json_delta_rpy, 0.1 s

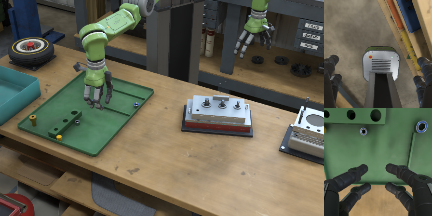R 363 -649 108, 0 1 -100, -56 83 1, 29, tips 18 -24 147, 18 21 147, -18 21 147, -18 -21 147. L 386 46 135, 0 0 -100, 0 -100 0, 126, tips 18 74 147, 18 -74 147, -18 -74 147, -18 74 147. Base. Camera 1491 -1130 984, -67 44 -60, 54 84 2

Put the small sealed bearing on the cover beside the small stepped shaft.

{"right": {"position": {"x": -9.1, "y": -18.2, "z": -6.4}, "rotation": {"roll": -0.2, "pitch": 0.0, "yaw": -1.0}, "grip": 0.16, "thumb": {"thumb_x": 0.0, "thumb_y": -2.0, "thumb_z": 1.8}, "index": {"index_x": 0.0, "index_y": 10.5, "index_z": 4.0}, "middle": {"middle_x": 0.0, "middle_y": 10.5, "middle_z": 3.8}, "ring": {"ring_x": 0.0, "ring_y": -11.4, "ring_z": 3.9}}}
